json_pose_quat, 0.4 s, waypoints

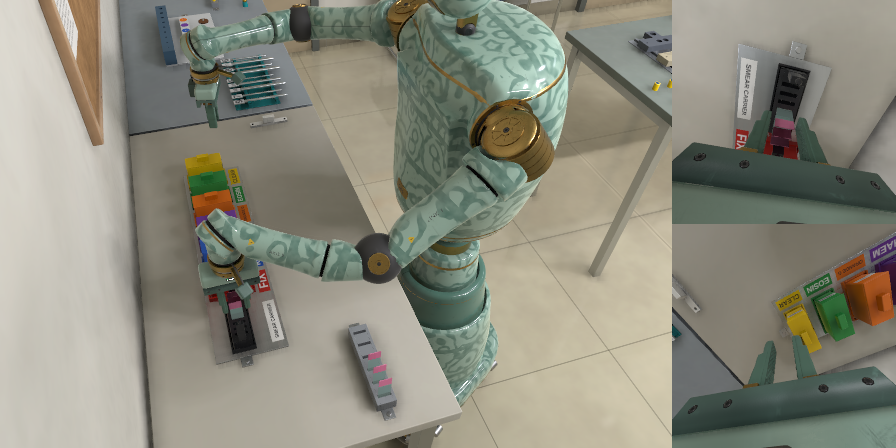R 535 -360 180, 0 0 -100, 26 97 0, 24. L 581 166 81, 0 2 -100, 100 0 0, 35. Base. Camera 591 909 1039, -21 -67 -71, -96 29 0
{"right": {"position": [0.535, -0.360, 0.180], "rotation": [0.001, -0.129, -0.992, -0.001], "gripper": 0.024}, "left": {"position": [0.581, 0.166, 0.081], "rotation": [0.007, -0.708, -0.706, -0.006], "gripper": 0.035}, "base": [0.000, 0.000, 0.000]}

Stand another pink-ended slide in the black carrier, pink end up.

{"left": {"position": [0.572, 0.173, 0.106], "gripper": 0.042}}
